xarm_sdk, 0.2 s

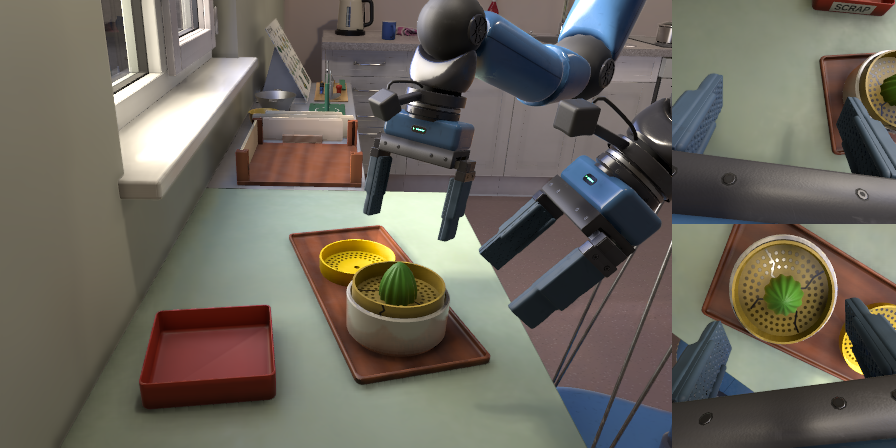R 522 110 869, 16 12 -98, 75 -66 5, 94. L 467 300 889, 67 -4 -75, -7 -100 0, 94. Camera 675 752 1150, -9 -91 -41, -100 9 2
right.set_servo_cartesian([522.2, 110.1, 869.0, 177.2, -11.4, 49.3])
right.set_gripper_position(850)
left.set_servo_cartesian([466.8, 300.0, 888.6, -179.8, -41.8, -4.2])
left.set_gripper_position(850)

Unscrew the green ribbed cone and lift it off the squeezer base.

right.set_servo_cartesian([522.4, 110.2, 848.7, 177.2, -11.4, 49.3])
left.set_servo_cartesian([467.1, 300.1, 868.2, -179.8, -41.8, -4.2])
